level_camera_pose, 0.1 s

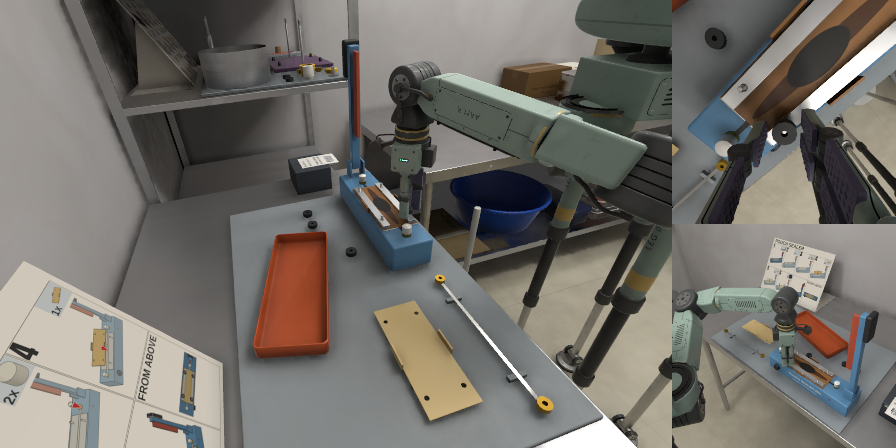R 130 372 624, 0 100 0, 45 0 89, 34. Base. Camera 1281, -3 55 84, 100 6 0
R533593406500600500545500589034 B500500500

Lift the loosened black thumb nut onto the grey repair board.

R533593406500600500581500558034
